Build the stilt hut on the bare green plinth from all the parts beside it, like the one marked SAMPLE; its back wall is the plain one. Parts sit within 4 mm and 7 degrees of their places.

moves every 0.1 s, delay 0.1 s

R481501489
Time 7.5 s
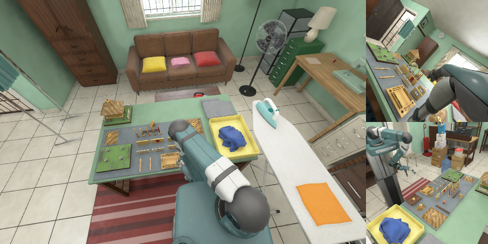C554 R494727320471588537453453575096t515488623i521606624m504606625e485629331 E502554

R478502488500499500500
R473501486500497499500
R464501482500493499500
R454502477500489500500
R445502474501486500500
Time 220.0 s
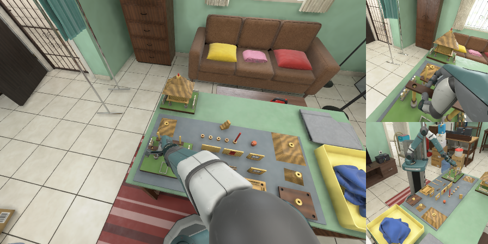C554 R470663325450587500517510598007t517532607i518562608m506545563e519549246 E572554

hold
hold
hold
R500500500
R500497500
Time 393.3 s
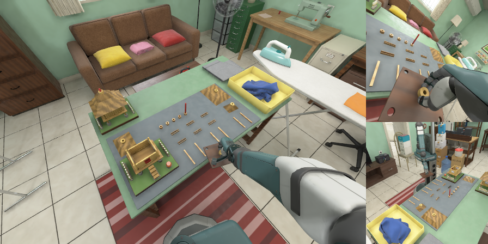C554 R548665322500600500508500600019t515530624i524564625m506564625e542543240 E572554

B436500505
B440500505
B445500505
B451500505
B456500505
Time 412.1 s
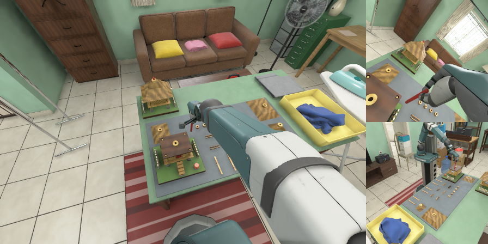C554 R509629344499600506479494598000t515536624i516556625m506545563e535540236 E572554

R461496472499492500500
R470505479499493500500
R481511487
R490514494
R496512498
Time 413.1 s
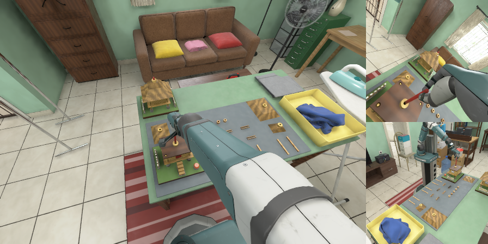C554 R491631331498600505467495594000t515536624i516556625m506545563e532538230 E572554

R499504500500499500500
R499505500499499499500
R499505500
R499506500
R500506500
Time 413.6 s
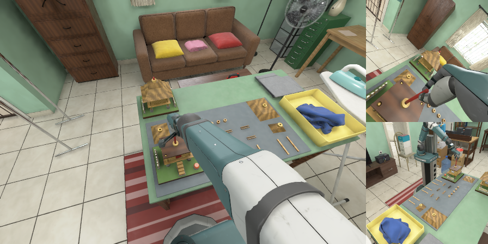C554 R491632331499600504466496594000t515536624i516556625m506545563e531539231 E572554

R500505499
R500504499
hold
hold
hold
R500504500
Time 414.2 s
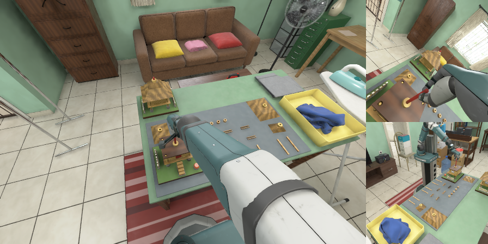C554 R491634331499600504466496594000t515536624i516556625m506545563e531539232 E572554

R500507500
R500507500
R500505500t500508498i501493498
Rt500503499i500498499
Rt500499500i500501500
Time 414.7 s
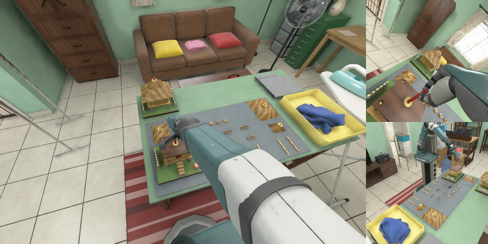C554 R491636331499600504466496594000t515536624i516556625m506545563e531540233 E572554

Rt501497500i500503500
Rt500495500i499505500
Rt500491500i499509500m500499505
Rt500494500i499507500m500499504
Rm500499507
hold
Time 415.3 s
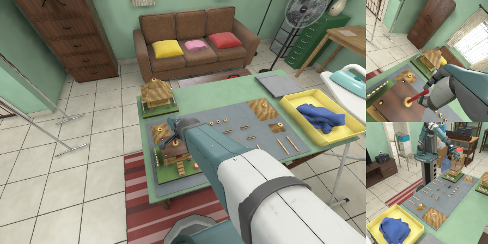C554 R491636331499600504466496594012t515528624i515565625m506544566e531540233 E572554

Rm500501504
Rm500501503
R501496500m500500502
R501488501m500500502
R504479504500501500500m500500502
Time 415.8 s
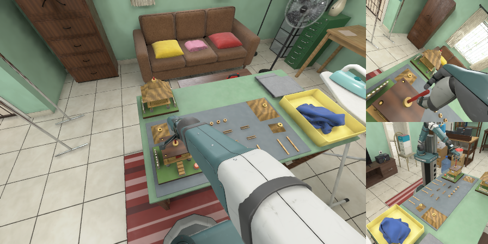C554 R491636331499600504466496594013t515527624i515567625m507544572e531539232 E572554

R509475508500502500500
R518481518500505500500
R527493527500507500500
R534505535500508500500
R538511538500509500500
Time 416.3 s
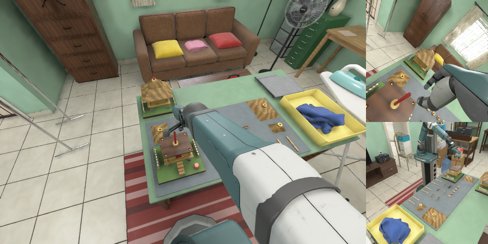C554 R499627340499600504473496596013t515527624i515567625m507544574e533540235 E572554

R540514539500509500500
R541514540501508500500
R539513538501507500500
R534511532501506500500
R526508523501505500500
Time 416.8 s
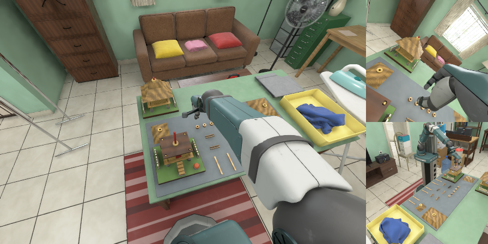C554 R516632357499600503486497599013t515527624i515567625m507544574e536547247 E572554

R517506514
R509503507
hold
R501501500500500500500
hold
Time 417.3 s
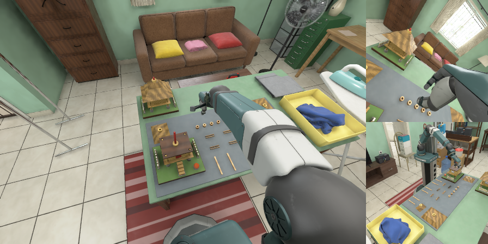C554 R524634365500600504491496599013t515527624i515567625m507544574e538550253 E572554

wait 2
Rt500496501i500506502m499500505
Rt500484502i500518502m499505523
Rt500471501i505530501m497527544
Rt500469499i506530497m498548544
Rt500475496i506521496m500550526
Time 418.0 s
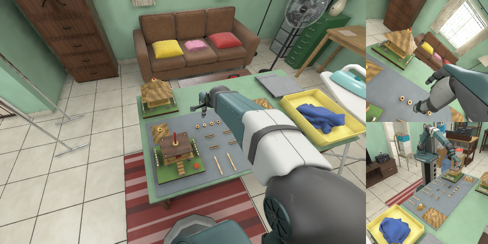C554 R524634365500600504491496599053t515506627i517592628m503557610e538550253 E572554

Rt500487497i505509498m502535507
Rm503520500
Ri502503499
hold
B505500500
